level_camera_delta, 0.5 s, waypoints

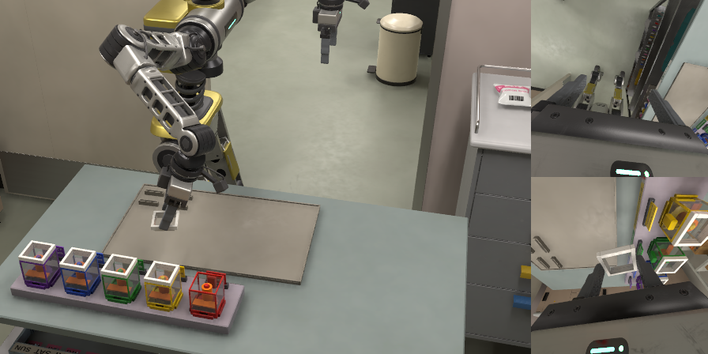R -223 975 1297, -38 93 0, 1 1 -100, 57. L 168 817 1828, 0 100 0, -24 0 -97, 110. Base. Camera 1123, 0 56 83, 100 0 0

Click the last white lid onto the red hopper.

R553501409499416499491 L500500500
